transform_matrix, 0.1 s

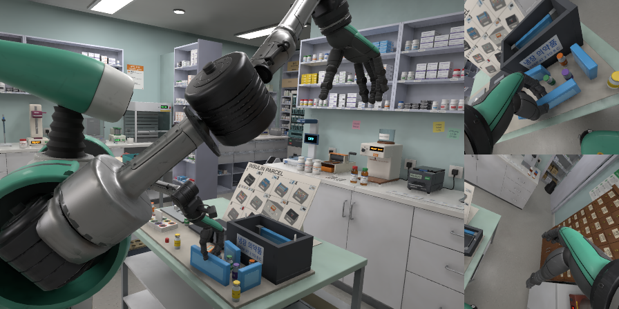R 568 -135 556, -1 0 -100, 100 0 -1, 96, tips 15 -12 123, 21 106 124, 4 106 125, -13 107 122, -28 104 102. L 393 195 73, -8 -3 -100, -93 -37 9, 13, tips 15 -32 124, 23 -60 126, 6 -60 125, -10 -40 63, -21 -40 56. Base. Camera 96 -665 523, 38 91 -15, 93 -38 4
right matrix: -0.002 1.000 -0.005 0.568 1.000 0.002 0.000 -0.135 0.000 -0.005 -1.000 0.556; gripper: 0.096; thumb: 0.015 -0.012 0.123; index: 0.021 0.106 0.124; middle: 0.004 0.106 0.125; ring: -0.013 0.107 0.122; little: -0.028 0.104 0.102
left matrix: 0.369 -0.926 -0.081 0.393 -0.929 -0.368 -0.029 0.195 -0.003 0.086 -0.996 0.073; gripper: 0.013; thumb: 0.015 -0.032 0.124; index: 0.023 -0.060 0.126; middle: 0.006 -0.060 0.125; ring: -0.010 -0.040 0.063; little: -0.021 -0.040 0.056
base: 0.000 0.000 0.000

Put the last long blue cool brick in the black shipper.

right matrix: -0.002 1.000 -0.005 0.568 1.000 0.002 0.001 -0.135 0.001 -0.005 -1.000 0.556
left matrix: 0.369 -0.926 -0.081 0.393 -0.929 -0.368 -0.029 0.195 -0.003 0.086 -0.996 0.078; gripper: 0.000; thumb: 0.017 -0.054 0.116; index: 0.022 -0.049 0.122; middle: 0.005 -0.050 0.120; ring: -0.010 -0.040 0.060; little: -0.021 -0.040 0.054
